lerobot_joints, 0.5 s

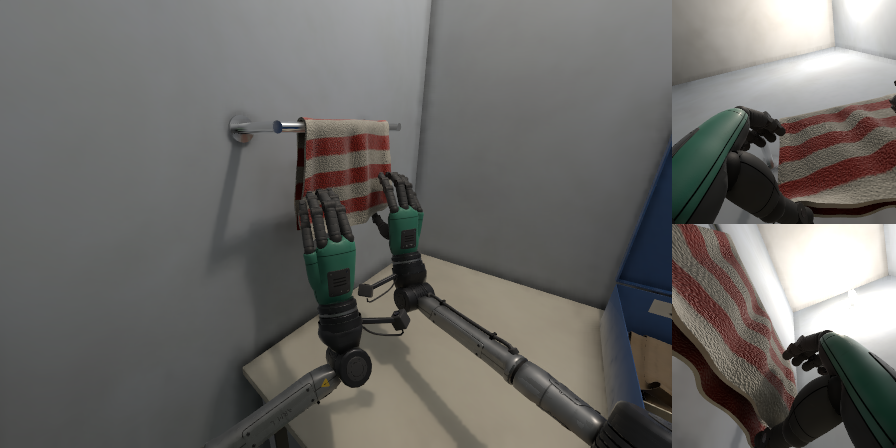R joints 80 11 -64 47 62 65 -8, 763 -39 324, 83 36 42, -38 -17 91, 88, tips 15 -5 124, 21 98 125, 4 98 125, -12 99 122, -27 97 106. L joints 57 15 -55 92 -107 -73 91, 619 66 320, 82 39 41, 37 18 -91, 88, tips 15 4 124, 21 -98 125, 4 -98 125, -12 -99 122, -28 -97 106. Torso joints 144. Base. Head 5 5. Camera 215 8 460, 94 9 -34, 8 -100 -2
{"right_j1.pos": 80.1, "right_j2.pos": 11.4, "right_j3.pos": -63.8, "right_j4.pos": 47.3, "right_j5.pos": 62.1, "right_j6.pos": 64.5, "right_j7.pos": -8.0, "right_grip.pos": 91, "right_thumb_x.pos": 15.0, "right_thumb_y.pos": -4.6, "right_thumb_z.pos": 124.1, "right_index_x.pos": 20.8, "right_index_y.pos": 98.0, "right_index_z.pos": 125.2, "right_middle_x.pos": 4.2, "right_middle_y.pos": 98.3, "right_middle_z.pos": 125.1, "right_ring_x.pos": -12.3, "right_ring_y.pos": 98.6, "right_ring_z.pos": 122.0, "right_little_x.pos": -27.4, "right_little_y.pos": 96.5, "right_little_z.pos": 106.3, "left_j1.pos": 57.3, "left_j2.pos": 15.4, "left_j3.pos": -55.0, "left_j4.pos": 91.7, "left_j5.pos": -107.1, "left_j6.pos": -73.2, "left_j7.pos": 91.3, "left_grip.pos": 91, "left_thumb_x.pos": 14.8, "left_thumb_y.pos": 4.4, "left_thumb_z.pos": 124.3, "left_index_x.pos": 20.7, "left_index_y.pos": -98.2, "left_index_z.pos": 125.2, "left_middle_x.pos": 3.8, "left_middle_y.pos": -98.5, "left_middle_z.pos": 125.4, "left_ring_x.pos": -12.4, "left_ring_y.pos": -98.5, "left_ring_z.pos": 121.8, "left_little_x.pos": -27.8, "left_little_y.pos": -97.0, "left_little_z.pos": 106.1, "t1.pos": 143.6, "forward.pos": 0.0, "left.pos": 0.0, "turn_left.pos": 0.0, "pan.pos": 5.0, "tilt.pos": 5.0}

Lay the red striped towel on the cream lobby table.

{"right_j1.pos": 78.8, "right_j2.pos": 16.7, "right_j3.pos": -63.4, "right_j4.pos": 55.7, "right_j5.pos": 64.1, "right_j6.pos": 62.4, "right_j7.pos": -10.6, "right_grip.pos": 92, "right_thumb_x.pos": 15.2, "right_thumb_y.pos": -5.0, "right_thumb_z.pos": 124.5, "right_index_x.pos": 21.1, "right_index_y.pos": 97.7, "right_index_z.pos": 125.9, "right_middle_x.pos": 3.9, "right_middle_y.pos": 99.1, "right_middle_z.pos": 125.3, "right_ring_x.pos": -12.3, "right_ring_y.pos": 98.8, "right_ring_z.pos": 121.9, "right_little_x.pos": -27.4, "right_little_y.pos": 98.9, "right_little_z.pos": 105.1, "left_j1.pos": 57.3, "left_j2.pos": 13.7, "left_j3.pos": -55.4, "left_j4.pos": 93.2, "left_j5.pos": -107.2, "left_j6.pos": -72.7, "left_j7.pos": 88.2, "left_grip.pos": 91, "left_thumb_x.pos": 14.8, "left_thumb_y.pos": 4.3, "left_thumb_z.pos": 124.3, "left_index_x.pos": 21.1, "left_index_y.pos": -98.5, "left_index_z.pos": 125.9, "left_middle_x.pos": 3.8, "left_middle_y.pos": -98.8, "left_middle_z.pos": 125.0, "left_ring_x.pos": -12.4, "left_ring_y.pos": -98.6, "left_ring_z.pos": 121.8, "left_little_x.pos": -28.0, "left_little_y.pos": -98.6, "left_little_z.pos": 105.8, "t1.pos": 143.7, "forward.pos": 0.0, "left.pos": 0.1, "turn_left.pos": 0.0, "pan.pos": 5.0, "tilt.pos": 5.0}
